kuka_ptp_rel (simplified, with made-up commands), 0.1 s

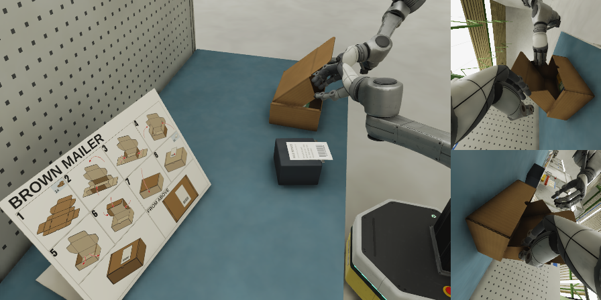R joints 31 49 -80 106 -64 -41 36, 574 -99 972, 97 -8 -21, 9 100 3, 0, tips 17 40 133, 24 53 134, 6 55 134, -11 55 130. L joints 13 61 -46 114 -42 4 46, 543 170 1028, 74 -27 -61, 0 91 -41, 21, tips 16 -32 134, 25 -70 135, 6 -69 135, -11 -69 131. Torso joints 867. Base. Camera 556 1108 1540, 22 -74 -63, -96 -28 0

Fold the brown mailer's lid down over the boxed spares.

L: PTP_REL {A1 1.81, A2 0.04, A3 -0.34, A4 -1.95, A5 3.00, A6 3.31, A7 2.11}
L: GRIP(21.2)
L: SET_thumb({thumb_x -0.1, thumb_y 1.4, thumb_z -0.7})
L: SET_index({index_x 0.9, index_y -0.1, index_z 0.0})
